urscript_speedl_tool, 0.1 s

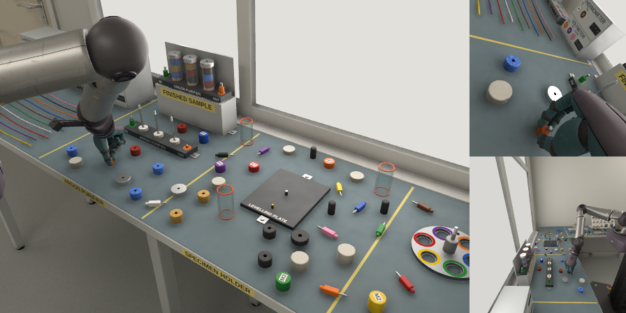R -383 645 992, 0 100 0, -16 0 99, 8, tips 15 35 124, 24 57 126, 6 58 125, -10 40 59, -21 40 54. Base. Camera 665, -2 55 84, 100 4 0

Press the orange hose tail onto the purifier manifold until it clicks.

speedl(in_tool([0.000, 0.000, 0.000, 0.00, 0.00, 0.00]), a=5)
rq_move(255)
set_thumb([0.000, 0.000, 0.000])
set_index([0.000, 0.000, 0.000])
set_middle([0.000, 0.000, 0.000])
set_ring([0.000, 0.000, 0.000])
set_little([-0.003, 0.008, -0.012])
set_base([0.000, 0.000, 0.00])
